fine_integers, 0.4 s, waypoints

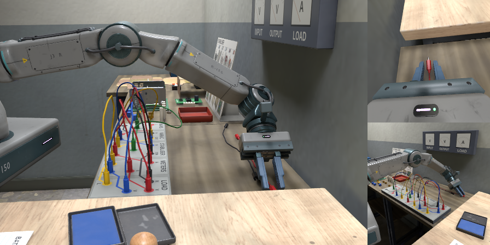R 781 -58 15, 15 -74 -66, -98 -20 0, 23. Base. Camera 695 -800 354, -13 96 -26, 99 14 -1
78129,-5789,1540,19041,-15607,8681,2331,0,0,0

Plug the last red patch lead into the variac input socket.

78143,-5826,1521,19006,-15516,8763,29,-28,1,0
